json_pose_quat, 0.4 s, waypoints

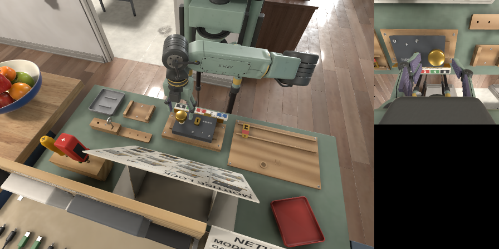R 533 -45 124, 0 0 -100, 0 -100 0, 70. Base. Camera 931 109 687, -51 -17 -84, -28 96 -2
{"arm": {"position": [0.533, -0.045, 0.124], "rotation": [0.001, -1.000, 0.001, 0.000], "gripper": 0.070}, "base": [0.000, 0.000, 0.000]}

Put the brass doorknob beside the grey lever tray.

{"arm": {"position": [0.533, -0.045, 0.092], "gripper": 0.058}}
